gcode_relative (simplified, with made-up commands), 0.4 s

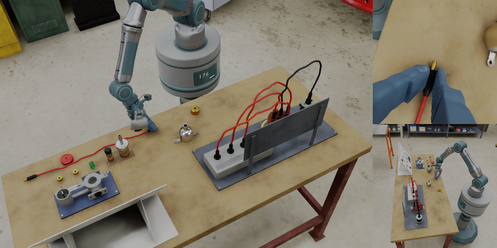R 354 -426 16, 24 33 -91, 97 -11 21, 10. Base. Camera 1378 -852 1212, -59 34 -73, 56 83 -6

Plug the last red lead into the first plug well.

G91 G1 X1.6 Y7.2 Z6.6 A0.0 B0.3 C0.0 S0.0
